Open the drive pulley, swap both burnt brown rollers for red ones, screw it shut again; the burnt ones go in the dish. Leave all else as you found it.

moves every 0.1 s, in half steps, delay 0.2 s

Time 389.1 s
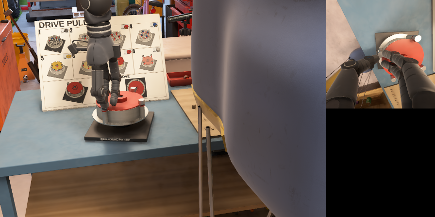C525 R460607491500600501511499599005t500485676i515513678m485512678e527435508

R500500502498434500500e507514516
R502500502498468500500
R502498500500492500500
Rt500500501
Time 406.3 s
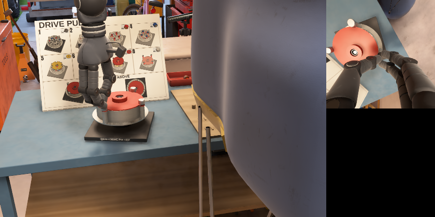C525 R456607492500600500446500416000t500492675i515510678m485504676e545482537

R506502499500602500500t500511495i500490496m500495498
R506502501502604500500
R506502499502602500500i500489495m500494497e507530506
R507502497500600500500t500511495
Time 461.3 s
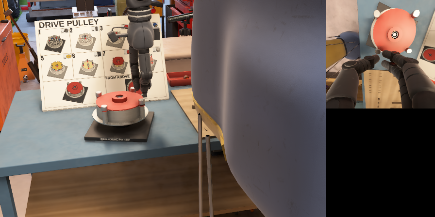C525 R485600501500600501478499598005t500486677i515513678m485513678e549427519

hold
hold
hold
R493508494500498500500
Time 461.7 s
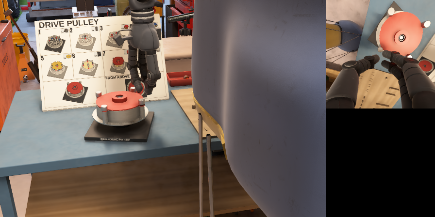C525 R486601501500600501452499588005t500486677i515513678m485513678e551429522

R489520492500496500500e489534522
R489526492500496500500e498552538
R493526494500498500500e500546531
R499518496
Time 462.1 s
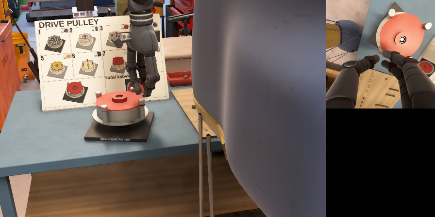C525 R485603500500600501451499587005t500486677i515513678m485513678e550432523

hold
R499498496i500499500
hold
Rm500496500
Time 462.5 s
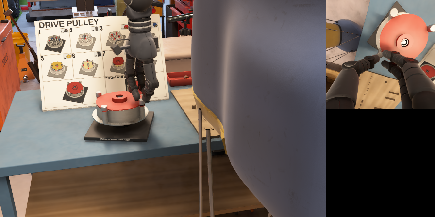C525 R485607500500600500450500587005t500486676i515513678m485513678e550437527

R500500498500502500500m500495500
R500502498500506500500m500495500
R501500496500518500500t500502499i500497499m500499499
R501500496500534500500t500505498i500495498m500499498
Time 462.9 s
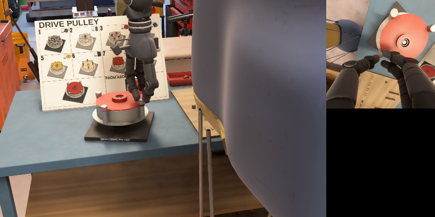C525 R485607500500600501450500587003t500486676i515513679m485510678e550438527

R499500494500562500500
R500500492502586500500m500499500
R500502490502598500500i500496499e517538526
R500500490502600500500e516538524
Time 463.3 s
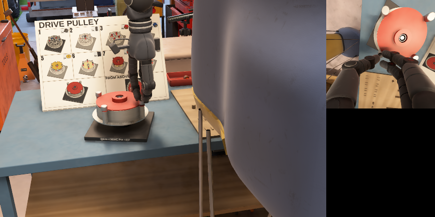C525 R485607499500600500475500597000t500488675i515512678m485508676e552441530

R498500489500600500500e516540524
R498502491500600500500
R496502491502600500500
R496502491502600498500
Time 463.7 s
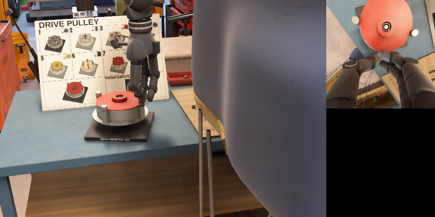C525 R485607498500600500545500589000t500489675i515511678m485507677e556448535

R494502491500600500500e507542516
R493502493500600500500
R493502494502600500500
R493502494502600500500
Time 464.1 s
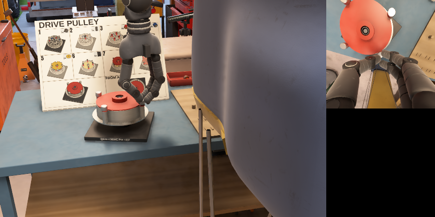C525 R484607497500600500593500537000t500489675i515511678m485507677e559456539

R493502496500602500500e509542514
R490502498500604500500
R492502498500604500500
R492502500500604500500t500503499i500497499m500499499
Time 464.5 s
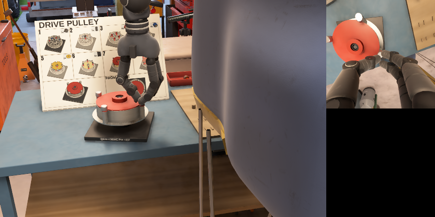C525 R483607497500600501597501474000t500489675i515510678m485507677e562464542

R493502503502604500500e508538510
R493502503502604498500t500502500
R495502503500606500500t500502500i500497499
R497502504500606500500t500501500e520540514
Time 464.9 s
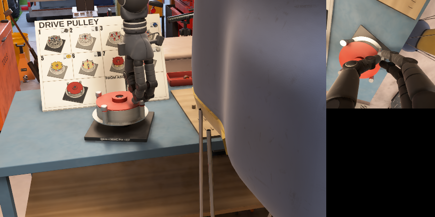C525 R481607498500600500544500410000t500490675i515510677m485506676e564472545

R501504504502604500500
R501504504502602500500
R504504503502602500500t500503499i500497499m500499500
R504504503500600500500e513534507
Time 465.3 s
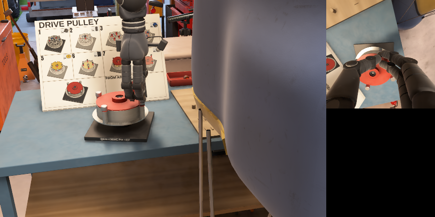C525 R481607499500600500478500402000t500490675i515510677m485506676e567479547

R506504501500600500500t500504498i500495498m500498499
R506504499502600500500t500505498m500498499
R507502497502600498500i500494498m500497499
R507502497500600500500t500506498i500493498m500497499
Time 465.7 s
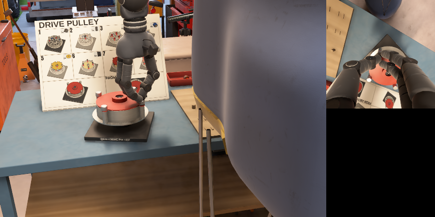C525 R482607501500600500413500450000t500491675i515510677m485506676e570486549

R507504495500600500500e515530507
R507504495500602500500t500507497i500492497m500496499
R506504493502588498500t500508496m500496498
R501504494500552498500i500491496
